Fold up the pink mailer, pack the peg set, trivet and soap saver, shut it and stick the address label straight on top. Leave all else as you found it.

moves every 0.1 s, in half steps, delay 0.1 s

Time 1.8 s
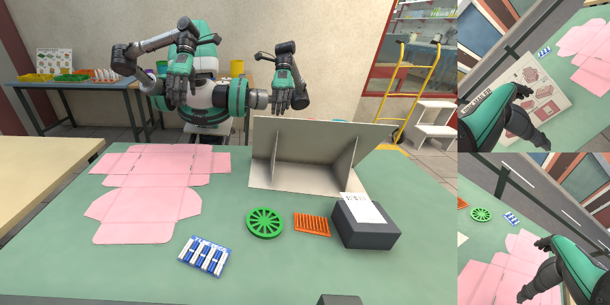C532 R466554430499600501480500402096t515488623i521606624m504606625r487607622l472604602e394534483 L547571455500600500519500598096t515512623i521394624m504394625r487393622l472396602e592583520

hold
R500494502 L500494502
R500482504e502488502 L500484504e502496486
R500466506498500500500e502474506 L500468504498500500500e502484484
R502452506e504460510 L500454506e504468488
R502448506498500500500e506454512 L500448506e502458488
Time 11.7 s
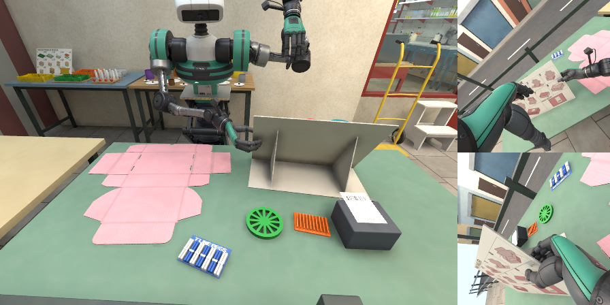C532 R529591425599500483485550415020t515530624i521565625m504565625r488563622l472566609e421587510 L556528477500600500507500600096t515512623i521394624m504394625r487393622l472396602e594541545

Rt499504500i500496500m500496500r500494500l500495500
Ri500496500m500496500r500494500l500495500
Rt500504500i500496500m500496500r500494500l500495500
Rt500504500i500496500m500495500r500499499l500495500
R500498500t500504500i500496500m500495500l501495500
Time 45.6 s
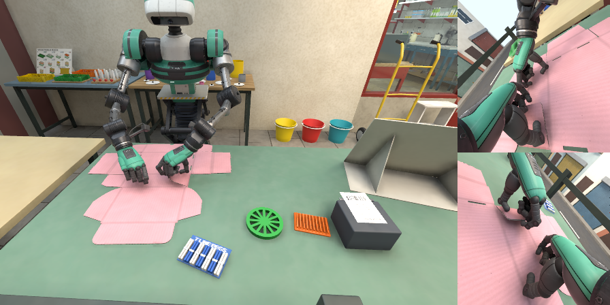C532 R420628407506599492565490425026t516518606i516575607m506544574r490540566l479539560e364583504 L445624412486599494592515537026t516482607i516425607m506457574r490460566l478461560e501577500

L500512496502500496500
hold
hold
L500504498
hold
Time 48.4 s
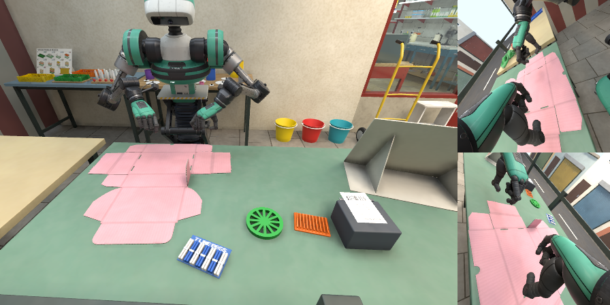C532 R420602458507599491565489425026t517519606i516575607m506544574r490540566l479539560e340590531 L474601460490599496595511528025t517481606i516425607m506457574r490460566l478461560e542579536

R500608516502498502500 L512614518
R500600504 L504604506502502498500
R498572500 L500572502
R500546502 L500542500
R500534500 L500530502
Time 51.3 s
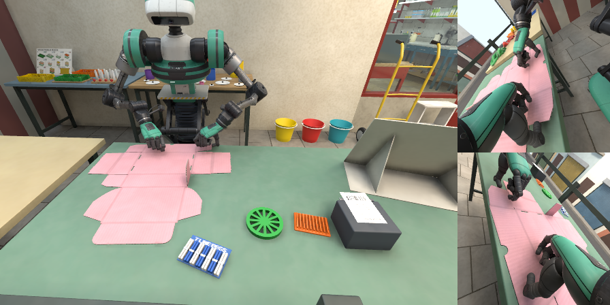C532 R420629463506600492565490425026t516518606i516575607m506544574r490540566l479539560e339593542 L473624466486599496596514525028t516484608i516425607m506457574r490460566l478461560e540584546

L476462500494498526500
Rt503498502 L472462500494500528500
L466466500494500530500t501496498
L462472500494500530500t501497499
L458478500494500530500t501499500
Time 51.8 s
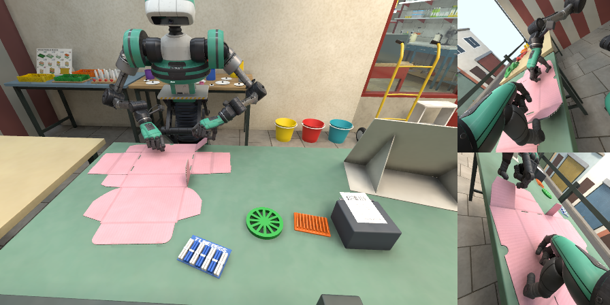C532 R420629463506600492565490425026t516518606i516575607m506544574r490540566l479539560e339592543 L468613466466593490590536524023t517479605i516425607m506457574r490460566l478461560e539585550

L456486500494500526500t501501501
L452494500496500518500t500503502
L448506500500500506500
L446518498504500494500t499507503
L448522496504500484500t499505502
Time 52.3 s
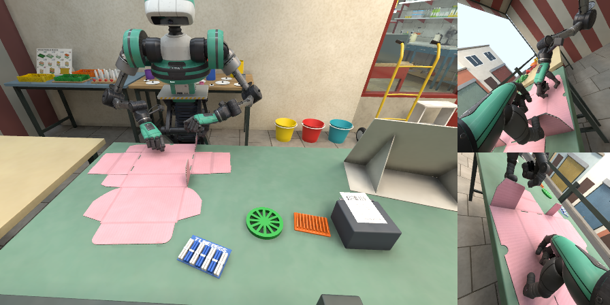C532 R419629463506600492565490425026t516519606i516575607m506544574r490540566l479539560e339593543 L457609466451586487583551522022t517477605i516425607m506457574r490460566l478461560e534590551

L454528496506500474500t499503501
L460536498508500470500t499502501
L468540496508498468500
L476540496506498470500
L484538496506500472500
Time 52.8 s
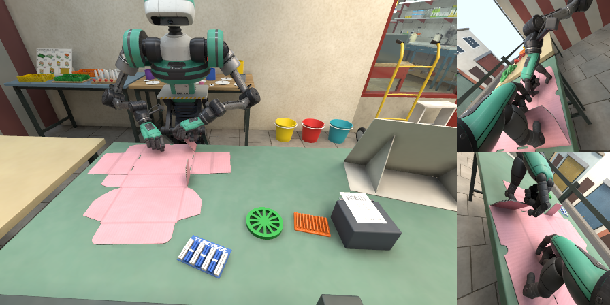C532 R419629463506600492565490425026t516519606i516575607m506544574r490540566l479539560e339593542 L447617466470595492592531525027t516483607i516425607m506457574r490460566l478461560e530591542

L492532498506500478500t500499500
L496526498504500486500t501499500
L498522498502500492500
Rt503497503 L498518498502500494500
Lt501500500
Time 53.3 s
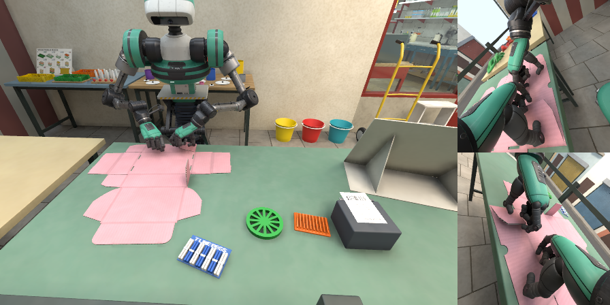C532 R419629463506600492565490425026t516519606i516575607m506544574r490540566l479539560e339593542 L445625466487599497596513526026t516482607i516425607m506457574r490460566l478461560e527591536

L500504498500500500500
hold
hold
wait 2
L500500498
Lt500500499
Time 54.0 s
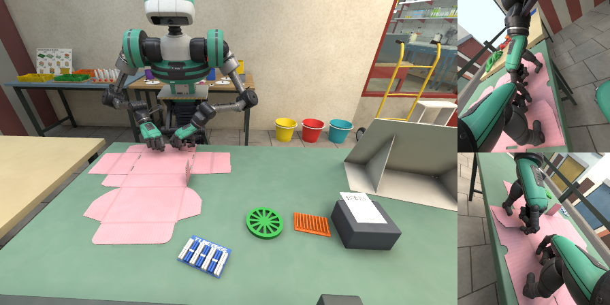C532 R419629463506600492565490425026t516518606i516575607m506544574r490540566l479539560e339593542 L445626466488599497596512526026t517482607i516425607m506457574r490460566l478461560e526592536

hold
Rt503498503 L500500498
hold
hold
R500478502500498498500 L498462498500496500500
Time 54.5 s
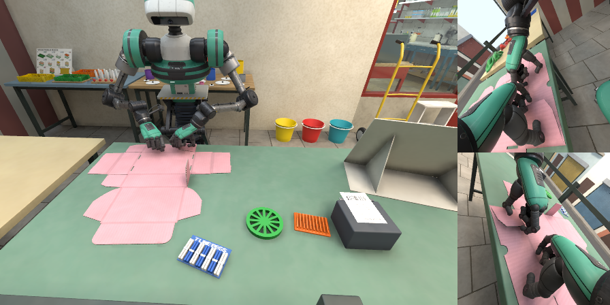C532 R419629463506600492565490425026t516518606i516575607m506544574r490540566l479539560e339593542 L445626466488599497596512526025t517481606i516425607m506457574r490460566l478461560e526592536

R500436502500494498500 L498424498500492500500
R500400498498494498500t500499500 L498402494500490500500t500500501
R496392496498492498500t498501498 L498406488500488500500
R488398480500490500500t498502497 L498418468500486500500
R474412460500488500500 L498434446500482500500
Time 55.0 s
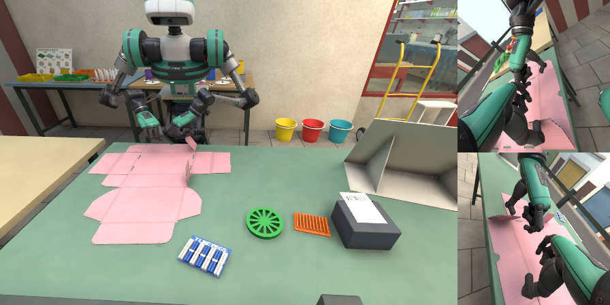C532 R419612463507599492568490428027t518517608i516575607m506544574r490540566l479539560e336590537 L445609465489599496594512532026t517481607i516425607m506457574r490460566l478461560e527589531

R458444434502484500500t499501499 L498456424502480500500
R446472418502482500500 L498474412502478500500
R440492410502484500500 L496488408500478498500e458492452
R440498410500484500500 L498496406498478498500
R440500410500484498500 L498500406498478500500
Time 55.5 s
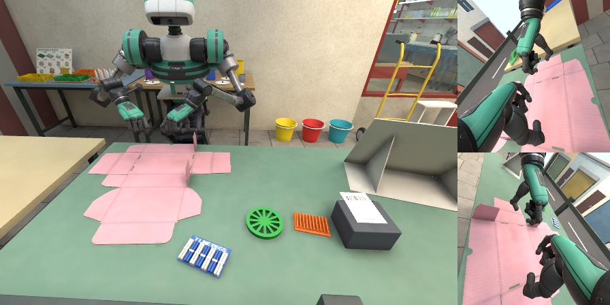C532 R409599447508600494578490438026t516519606i516575607m506544574r490540566l479539560e335582524 L444598446490599496587511548026t517481607i516425607m506457574r490460566l478461560e520586518

R442500410500484498500 L500502404498478500500
R440500410500484500500 L498506404498478500500
R440502410500484500500 L498512404498478498500
R440512412498484500500 L498524412498478498500
R444530418498484500500 L500540424498478498500
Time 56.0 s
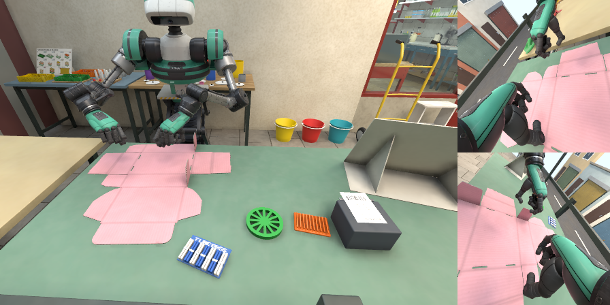C532 R394599423509599496586490450026t516519606i516575607m506544574r490540566l479539560e339576511 L444599422491599494577510563026t517481607i516425607m506457574r490460566l478461560e509581506

R458560440498484500500 L500564446498480500500
R476588464500486502500 L500584468496484500500
R490604484500488502500 L502596488498488500500
R496602496498492502500 L502594498498490500500
R500578500498496500500 L502576502
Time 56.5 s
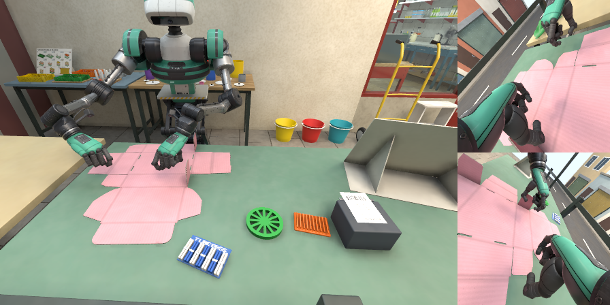C532 R385616410510599497592490462026t516519606i516575607m506544574r490540566l479539560e349571501 L443615409492599493566510574026t517481607i516425607m506457574r490460566l478461560e502581504

R500550502 L500552502
R500530500 L500536502498498498500
R500528502 L500532502
R502518500 L500522502
hold
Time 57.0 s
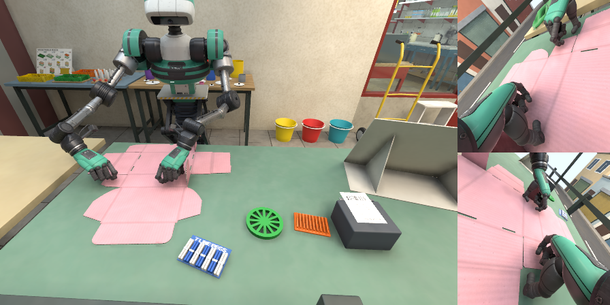C532 R385629410510599496592489463026t516519606i516575607m506544574r490540566l479539560e353573500 L443627409493599492563511577025t516481606i516425607m506457574r490460566l478461560e500584506

R500508498
Lt501502501
R502508498
R508506498t501499501 L502522500
R516506496 L502524500t501502501
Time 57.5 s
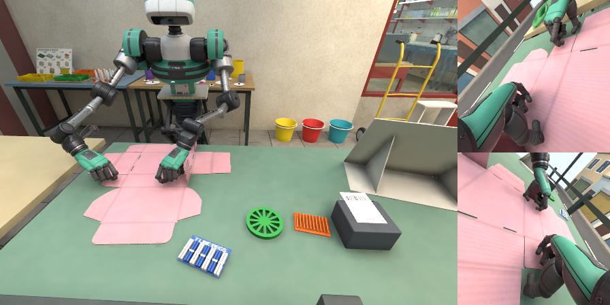C532 R385629410509599496592490463025t516519606i516575607m506544574r490540566l479539560e354573500 L443628410494599492563510577025t516481606i516425607m506457574r490460566l478461560e500584506

R520506496
R518506496
R514506498
R514506498 Lt502502501
Rt502501500
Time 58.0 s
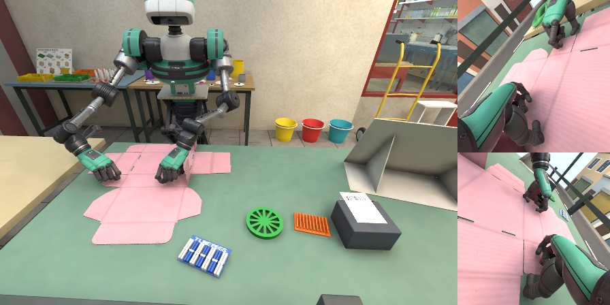C532 R388629410509599496592490463027t516517607i516575607m506544574r490540566l479539560e355573499 L443627410494600492563510577025t515481606i516425607m506457574r490460566l478461560e500584506

Rt502502500
Lt502502501
Rt503503499
hold
R510504498t503504499
R510498498t503504499 Lt503502501
R510492498500500498500
R510484498498500494500t504505498
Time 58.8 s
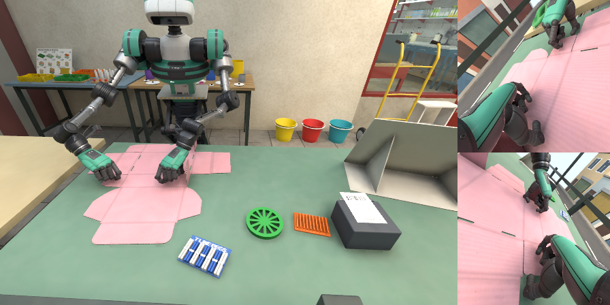C532 R389629410509599496593490464028t515516607i516575607m506544574r490540566l479539560e355574499 L443627409494600492563510577026t516482606i516425607m506457574r490460566l478461560e500584506

R512474498496500488500 Lt502502502
R514466498494500484500
R520462500494500480500t504506497
R524462500492500476500
R530464500492500474500
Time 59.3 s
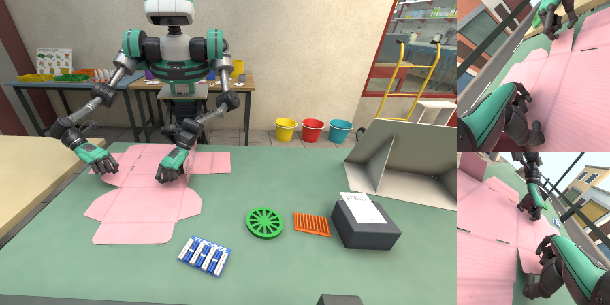C532 R390620410521597491591477465026t516519606i516575607m506544574r490540566l479539560e352575502 L443627409494600492564510577026t516482606i516425607m506457574r490460566l478461560e500584506

R534468500490500472500
R538474500490500472500
R540480500490500472500t502500500 Lt503502502
R544486500492500474500t501499501
R548494500494500480500 Lt503502502
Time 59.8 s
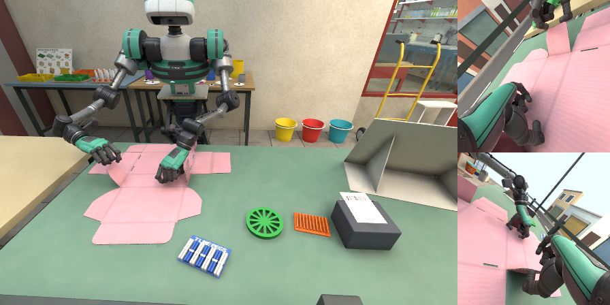C532 R398611410543589483583454468021t518523604i516575607m506544574r490540566l479539560e352579505 L443627409494600492563510577025t516481606i516425607m506457574r490460566l478461560e500584506

R550506498t500498502
R554516498502500502500t499496502
R552522494506502514500t498495502
R548526494508502524500t498496502
R542536494512500528500t498496502 Lt502502502
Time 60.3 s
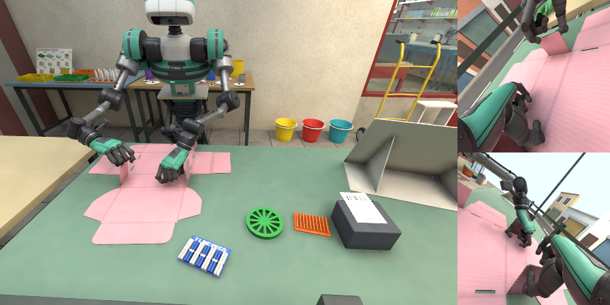C532 R410612410542589483583455467025t517520606i516575607m506544574r490540566l479539560e357582506 L443627409494600492563510577025t517481606i516425607m506457574r490460566l478461560e500584506

R536540494514500530500
R528544494512500530500
R520542496510500528500
R512536496508500522500t500501500
R506530496506502516500
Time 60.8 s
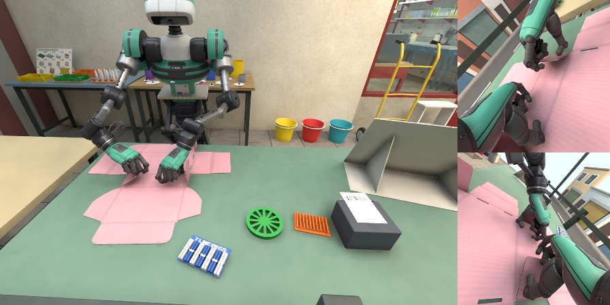C532 R417622410518598493591480465028t516517607i516575607m506544574r490540566l479539560e363578500 L443627409494600492563510577025t517481606i516425607m506457574r490460566l478461560e500584506

R502526496506502510500 Lt501503502
R502520496504500506500t501500499
Rt501500499
hold
R500504498t501500500 Lt502502502
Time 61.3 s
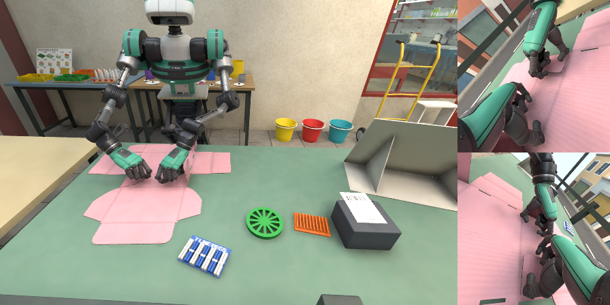C532 R417627410511599496592488464026t516518606i516575607m506544574r490540566l479539560e366576498 L443627409494600492563510577026t516482606i516425607m506457574r490460566l478461560e500584506

hold
hold
hold
R500458498 L502482502
R500412498500498500500e470484494 L500438502
R496384502 L498398500t500501501
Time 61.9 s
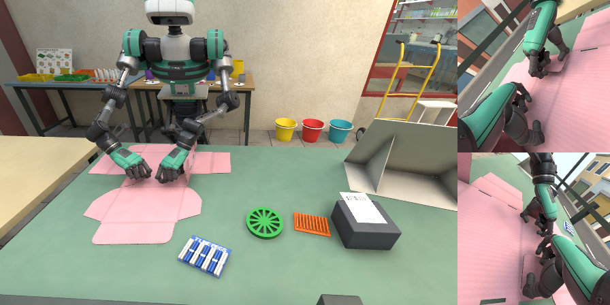C532 R417625410511599496592488464026t517518606i516575607m506544574r490540566l479539560e365576498 L443627410495600493564509577026t517482607i516425607m506457574r490460566l478461560e500584506

R490388518 L498390510t499499499
R476410548500496500500t499500500 L500400534500500502500
R460440574502494502500 L500418560t499498498
R448472592502494502500 L498452588t499499499
R444490600 L498478604500502500500
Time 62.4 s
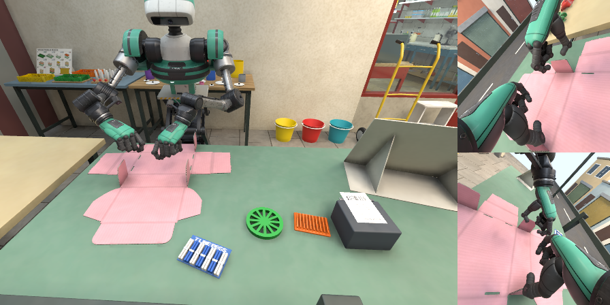C532 R413600418511599495593488466026t516518606i516575607m506544574r490540566l479539560e352574501 L443602416493599492563511577026t517482607i516425607m506457574r490460566l478461560e506582506

R444500602502496500500 L498496612
R444502602504494500500 L498500612
R444502602504492500500 L498502610
R442504602 L498506610
R444510600502494502500 L498514610504502500500
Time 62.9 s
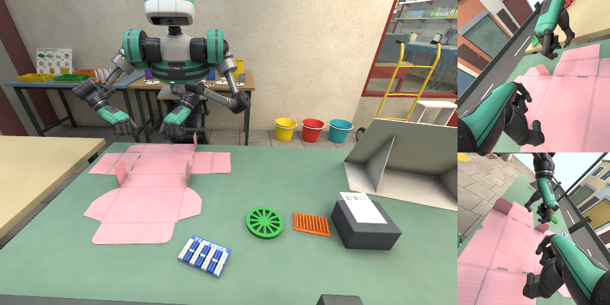C532 R398599443511599496595489470026t516518606i516575607m506544574r490540566l479539560e333579521 L443599443493599490564512576026t516481607i516425607m506457574r490460566l478461560e516590521

R448524596502494502500 L498530606
R460556574502494500500 L500560580502502500500
R472588548504494500500 L500590550
R486610522 L500608524
R494610506502496500500 L502606508
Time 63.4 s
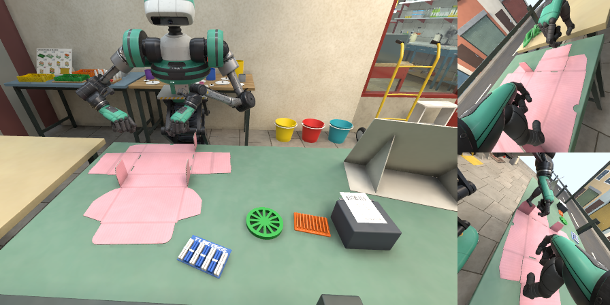C532 R386609463510599497596489474026t516518606i516575607m506544574r490540566l479539560e321576542 L443610465493599491564512576026t516481607i516425607m506457574r490460566l478461560e523594538

R500582502 L502582502
R500548502 L502552500
R500530500 L500536502
R500528500 L500532502
R500520500
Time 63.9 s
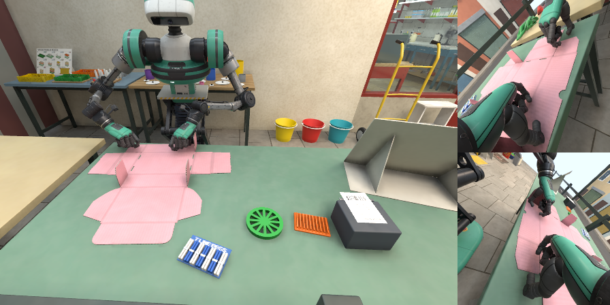C532 R385628464510599498596490475026t516518606i516575607m506544574r490540566l479539560e324581545 L443627465492599491564511576025t516481606i516425607m506457574r490460566l478461560e524595545

L502532498
Rt501500500 Lt503503502
hold
R502506496 L500530498
R506504496 L500526498t503504502
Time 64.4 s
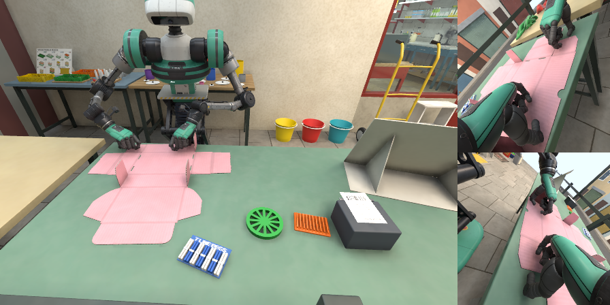C532 R385629465510600497596490475026t516519606i516575607m506544574r490540566l479539560e325581545 L443628466494599492564510576024t515480605i516425607m506457574r490460566l478461560e523596545

R510502496500502498500 L500522498
R514502496t501500500 Lt503504502
R516504496 Lt503504502
R514504498t501500501
R512504498
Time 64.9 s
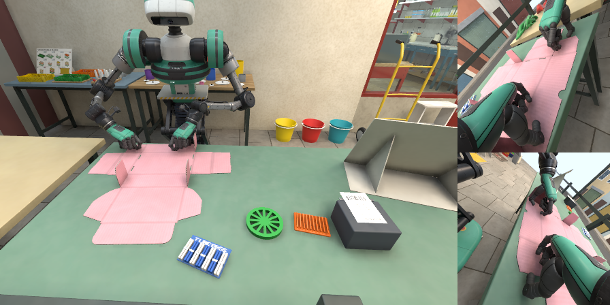C532 R387629464510599497596490474027t517518606i516575607m506544574r490540566l479539560e325582545 L443627465494599492564510576025t516481606i516425607m506457574r490460566l478461560e523596544

R512504498
Rt501502500 Lt504503502
Rt501503499
Rt501504499
Lt504503502
R508502500t501505499
R506496500
R506490498t501506498
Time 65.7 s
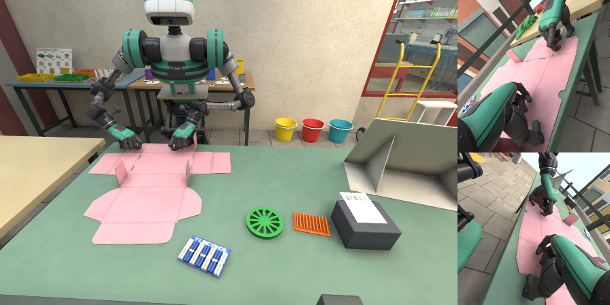C532 R388629464509600497596490475028t516516607i516575607m506544574r490540566l479539560e325582545 L443627465494599492564510576026t516482606i516425607m506457574r490460566l478461560e523596544

R508482498500500494500 Lt504503502
R510472498498500488500
R514464500496500482500t501506497
R518462500494500478500
R522460500494500476500t501506497
